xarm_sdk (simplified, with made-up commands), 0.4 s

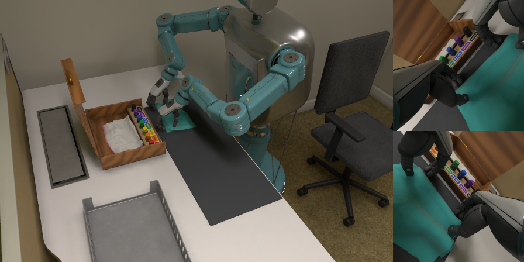R 487 -129 21, -6 -4 -100, 99 15 -6, 32, tips 15 23 124, 21 70 126, 4 70 125. L 501 19 21, -6 3 -100, -98 16 6, 32, tips 15 -23 124, 21 -70 125, 4 -71 125. Base. Camera 918 1064 955, -36 -67 -65, -90 43 5
right.set_servo_cartesian([487.2, -129.3, 20.7, -176.4, 1.8, 99.0])
right.set_gripper_position(281)
right.move_thumb(14.9, 23.4, 124.5)
right.move_index(21.1, 70.4, 125.5)
right.move_middle(3.7, 70.0, 125.3)
left.set_servo_cartesian([500.6, 19.3, 21.4, 176.4, 1.4, -99.6])
left.set_gripper_position(284)
left.move_thumb(14.8, -23.2, 124.1)
left.move_index(21.1, -70.1, 125.5)
left.move_middle(4.0, -70.5, 125.2)
base.move(0.0, 0.0, 0.0)

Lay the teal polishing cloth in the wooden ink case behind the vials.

right.set_servo_cartesian([487.2, -129.3, 16.8, -176.4, 1.7, 99.0])
right.set_gripper_position(282)
right.move_thumb(15.1, 23.4, 124.4)
right.move_index(21.1, 70.5, 125.5)
right.move_middle(3.7, 70.1, 125.2)
left.set_servo_cartesian([499.9, 19.4, 16.8, 176.4, 1.4, -99.6])
left.set_gripper_position(286)
left.move_thumb(15.0, -22.9, 124.2)
left.move_index(21.0, -70.2, 125.5)
left.move_middle(4.0, -70.0, 125.2)
base.move(-0.1, 0.2, 0.0)
